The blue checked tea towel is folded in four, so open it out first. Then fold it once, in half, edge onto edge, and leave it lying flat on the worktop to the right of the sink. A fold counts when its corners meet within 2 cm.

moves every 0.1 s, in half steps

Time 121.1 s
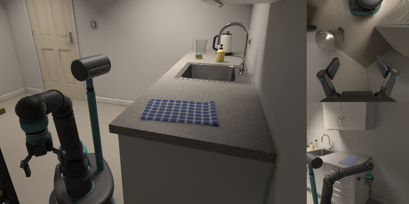C524 R411627395500600500590500543096e393604483

hold
R500494500
R500482500e500482500
R500468500e500464502
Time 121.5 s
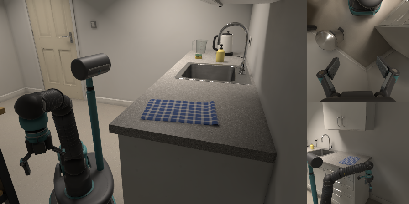C524 R411624395500600500590500543096e393603482

R500454500e500456500
R500446500e501458494
R500448500e501458496
R500458500e500458500
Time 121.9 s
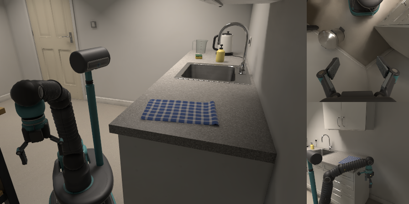C524 R411614395500600500590500543096e393594482

R500460500e500458500
R500460500e500458500
R500466500e499458504
R500480500e499466506
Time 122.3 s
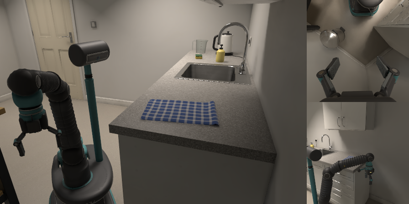C524 R411605395500600500590500543096e393585482

R500494500
hold
hold
hold
R504496503500502500460
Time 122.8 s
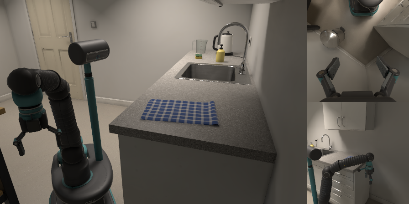C524 R411605395500600500590500543096e393583483

R520478517496510497460
R540456532494518497460
R554442546493524495500
R560440551491528491500
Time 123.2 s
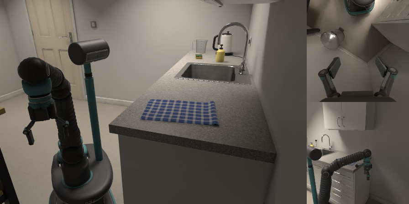C524 R419597401502600496595500532086e393583486

R563440559491530489460
R564444561494528487476
R568450564496526485500
R569456568498526484500
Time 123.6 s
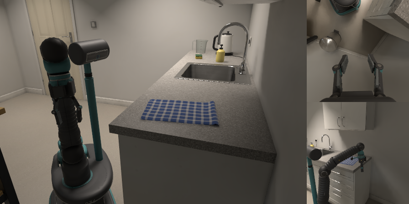C524 R433585414509599489599493511052e393582492

R571466572500526484500
R571476572504526484500
R572482577510526485500
R572486579512524484500
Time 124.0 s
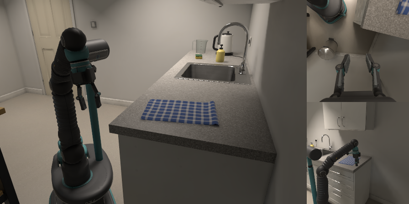C524 R448579430517598489598482491045e392582496

R570488580514524486500
R567488582518526486500
R567490584520524489500
R565492584522524489500
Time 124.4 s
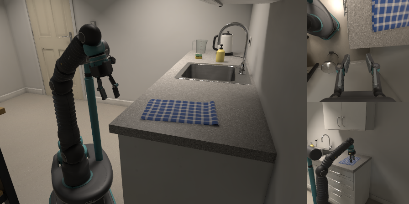C524 R463577447524597496593476471045e392582498

R567494584521524491500
R567496584523524491500
R569500584523524493500
R567504584523524493500
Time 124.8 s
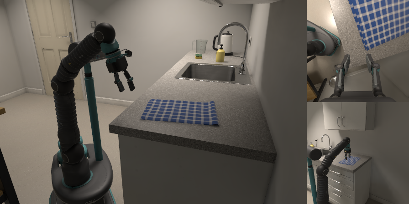C524 R477576466530595506584477451045e394582497

R567512584525524495500
R567516582525524497500
R568524580524524501500
R566532580524524501500
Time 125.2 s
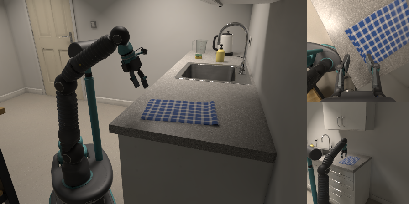C524 R491579483533593516573485433045e398582497

R562536575524524503500
R557536570522524505500
R550534559518520504500
R540528548514516502500
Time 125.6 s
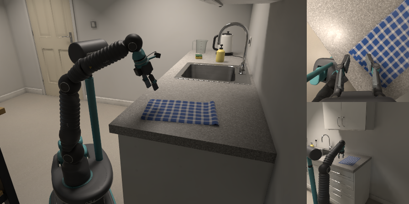C524 R504586499533591524561498420045e402582498

R522518527508510501500
R509508509504504501500
hold
hold
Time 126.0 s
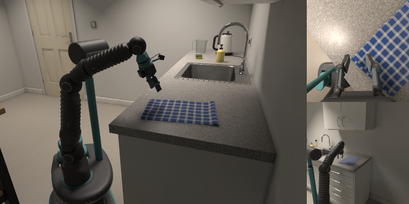C524 R507588502534591526557502418045e403582498

hold
R500514498
R503530496498500500500
R503538496
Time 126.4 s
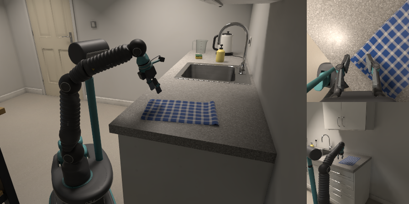C524 R507592502534591525557502418045e402582498

R501538496498500498500
R499538496
R499538496498500500500
R499532496
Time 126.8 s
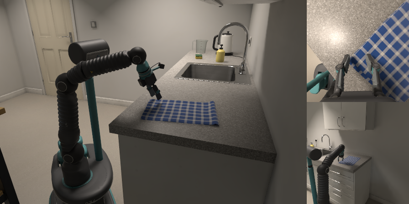C524 R507600501535591524557500418045e397582499

R498522498
R500510500
R500504500
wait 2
R498502500500500500494
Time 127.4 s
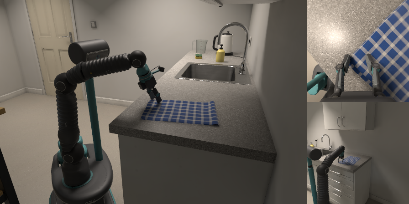C524 R507603501535591524557500418045e396582499

R498500498500500500490
R498500500500500500490
R500500500500500500490
hold
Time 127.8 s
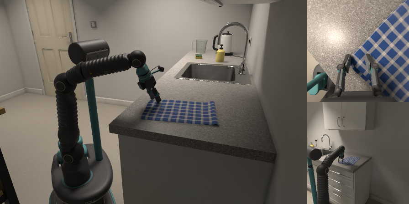C524 R507603501535590524557500418040e396582499

R500502498498500500490
R500502500498500500490
R502502500500500500490
R500502500500500500490
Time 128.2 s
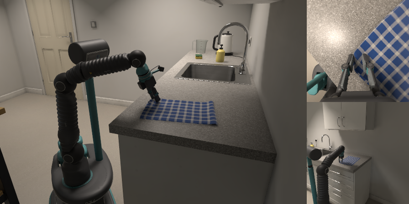C524 R507603501535591524557500418018e396582499

hold
R498502500500500500497
hold
R500502498500500500493
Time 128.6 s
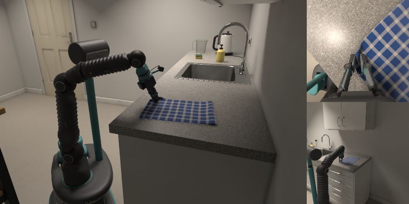C524 R506603501535590524557500418013e396582499

R500502500500500500493
R500502500
hold
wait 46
R500494498
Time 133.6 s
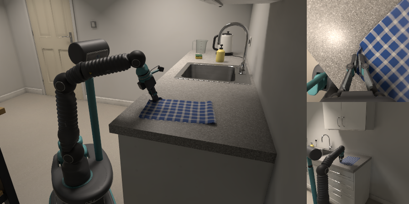C524 R507603501535590524557500418003e396582499

R505478495501500496500
R507462491501500492495
R510456489501500490500
R507466491
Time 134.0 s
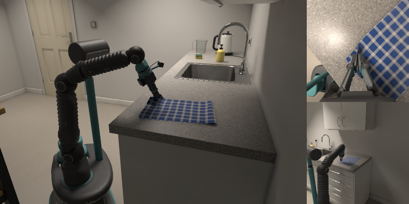C524 R508596499539589525557498418003e397582499

R505484497501502496500
hold
hold
hold
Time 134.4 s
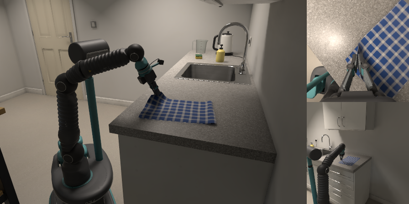C524 R508594498541588524556497417002e397582499

hold
R498484484501508504500
R499470465503518506500
R497460449503522506500
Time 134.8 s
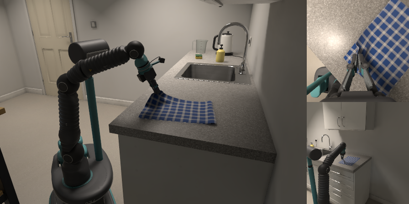C524 R508590494540589522549500413002e400582498

R496452441503524506500
R494444428499522504500
R493442418498516502500
R490442412496512497500
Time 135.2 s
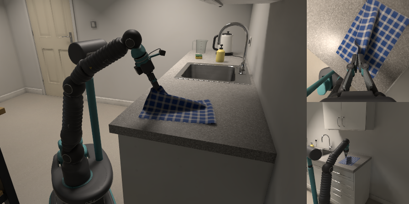C524 R507578478541589517536501407002e408583494

R490444410497508494500
R489446408497508490500
R489454404498508488500
R487458401500510484500
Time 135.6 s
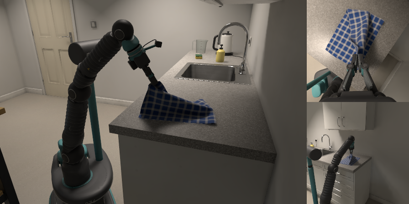C524 R504567457549586513530497405002e418587484

R487460401500514482500
R486462399501518480500
R486464399501520478500
R482466397501520476500
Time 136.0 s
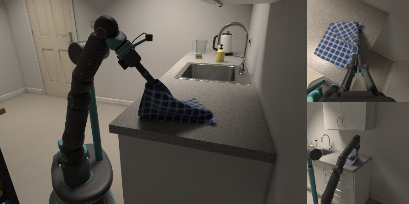C524 R501559436563577507517494402002e421590472

R480470396501520478500
R474474397501522480500
R472478399501522480500
R463478402501522480500
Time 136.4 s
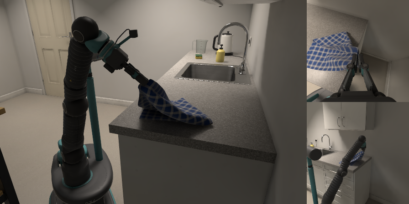C524 R494553414574567497501494400002e420594461

R459484399500524484500
R453484403498524486500
R449488402500524486500
R444486406500524486500
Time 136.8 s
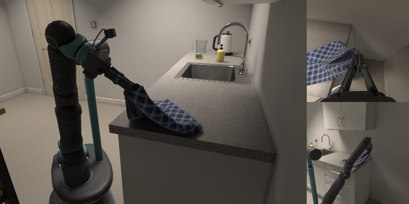C524 R484550393580558483483495402002e414597451

R442490407498526488500e467502479
R438492411497526490500
R433492416497526492500
R431500416497524494500
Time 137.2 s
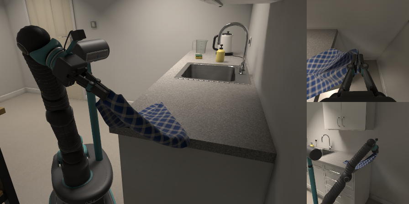C524 R470549374579552468465495406002e407598446

R428506419497524495500
R426514421500524498500
R426518425500524500500
R424526423499524504500
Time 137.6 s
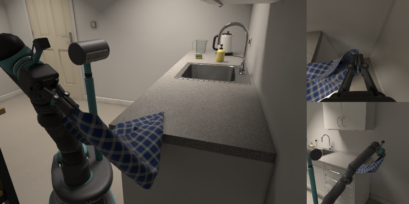C524 R456552360575550456452496413002e401599443

R423530429501524506500
R425538431503524508500
R426544439507524511500
R430552464512522516500
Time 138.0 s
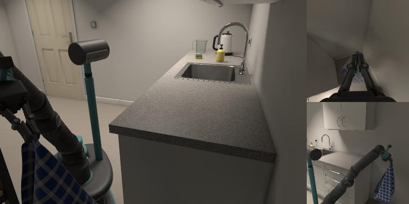C524 R437562344561557445436495423002e396602438

R437558491519518521500
R444550525523512523500
R452548542527508524500
R455538560529508524500
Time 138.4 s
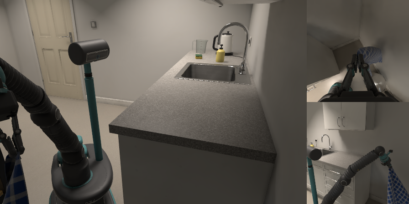C524 R426572349546575452431497428002e393598444

R457540565529508522500
R458538569529510522500
R457534575529510522500
R461534577529510522500
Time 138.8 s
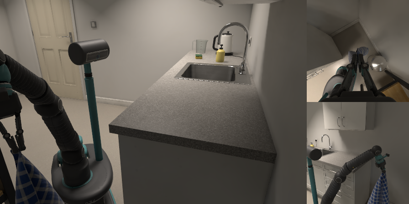C524 R418580362532588465426500432002e393592455

R462532586529510522500
R469530595530510520500
R476528600528510518500
R488524603524510513500
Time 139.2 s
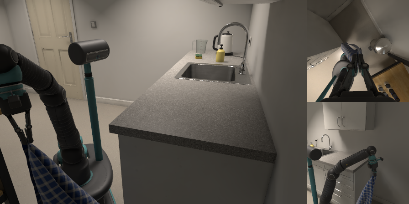C524 R411586382517597482421502438002e392586470

R496522602521508511500
R501516595517506508500
R505510581512504504500
R505506567508502501500
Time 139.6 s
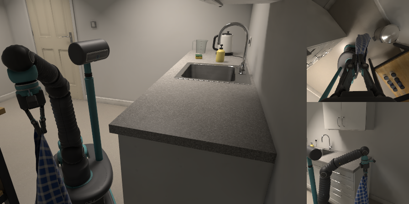C524 R411590404511599494418505443002e391582488

R505504553506502501500
R504502529
hold
hold
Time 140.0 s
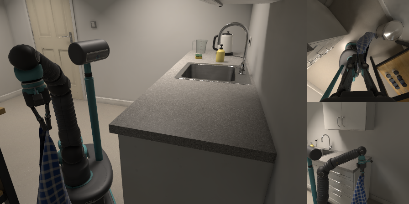C524 R412591409510599496418506443002e390582494

hold
R500500500
hold
hold
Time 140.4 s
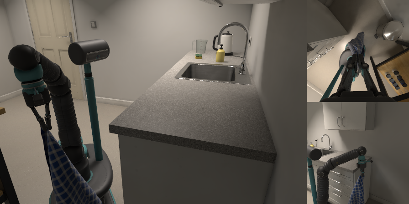C524 R412591409510599496418506443002e390582494

hold
hold
hold
hold
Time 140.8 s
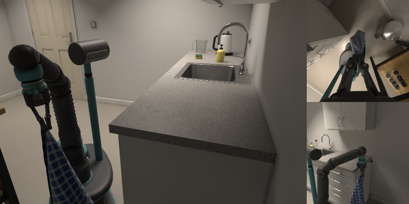C524 R412591409510599496418506443002e390582494

hold
hold
hold
hold
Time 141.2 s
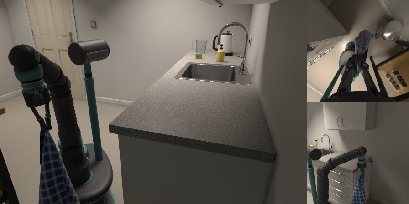C524 R412591409510599496418506443002e390582494

hold
hold
hold
hold
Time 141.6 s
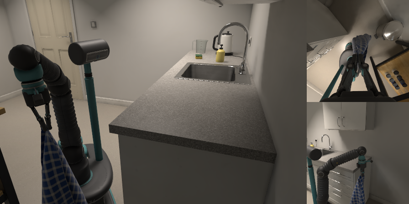C524 R412591409510599496418506443002e390582494

hold
hold
hold
hold
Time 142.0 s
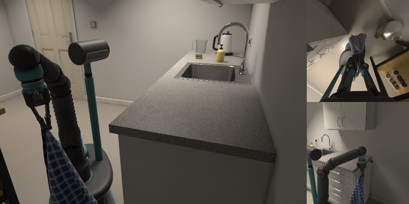C524 R412591409510599496418506443002e390582494

hold
hold
hold
hold
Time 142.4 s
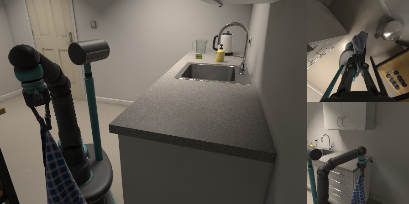C524 R412591409510599496418506443002e390582494

hold
hold
hold
hold
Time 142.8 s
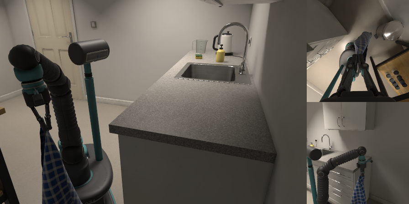C524 R412591409510599496418506443002e390582494

hold
hold
hold
hold
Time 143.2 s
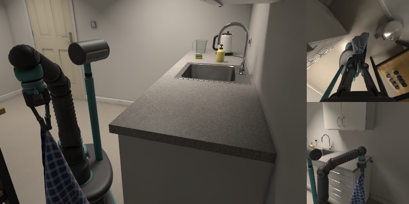C524 R412591409510599496418506443002e390582494

hold
hold
hold
hold
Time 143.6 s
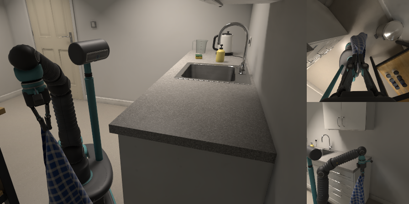C524 R412591409510599496418506443002e390582494

hold
hold
hold
hold
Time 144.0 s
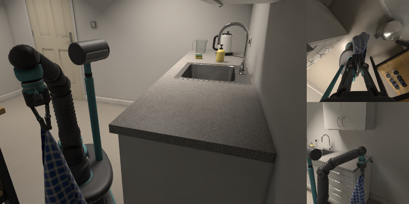C524 R412591409510599496418506443002e390582494

hold
hold
hold
hold
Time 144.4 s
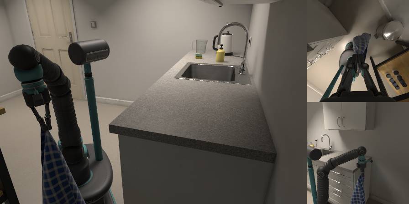C524 R412591409510599496418506443002e390582494

hold
hold
hold
hold
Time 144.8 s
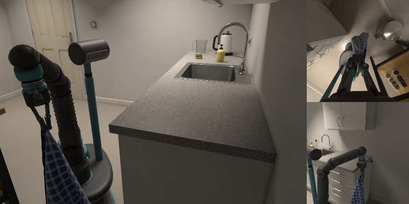C524 R412591409510599496418506443002e390582494

hold
hold
hold
hold
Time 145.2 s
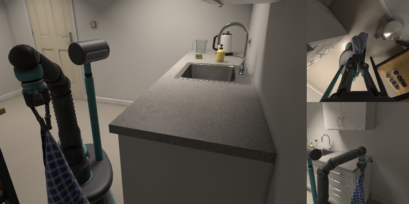C524 R412591409510599496418506443002e390582494

hold
hold
hold
hold
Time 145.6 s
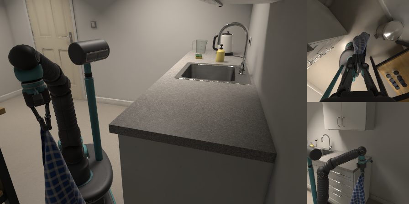C524 R412591409510599496418506443002e390582494

hold
hold
hold
hold
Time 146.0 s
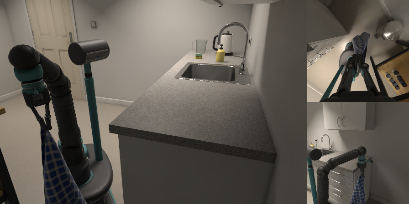C524 R412591409510599496418506443002e390582494

hold
hold
hold
hold
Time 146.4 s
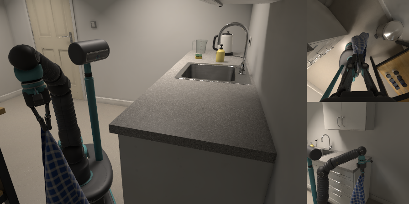C524 R412591409510599496418506443002e390582494

hold
hold
hold
hold
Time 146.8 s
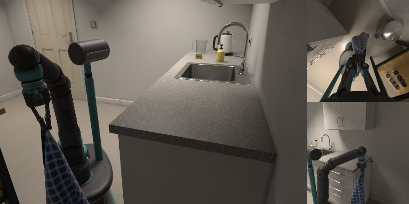C524 R412591409510599496418506443002e390582494

hold
hold
hold
hold
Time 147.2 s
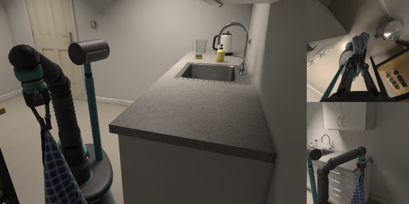C524 R412591409510599496418506443002e390582494

hold
hold
hold
hold
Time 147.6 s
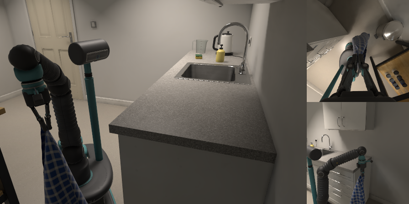C524 R412591409510599496418506443002e390582494

hold
hold
hold
hold
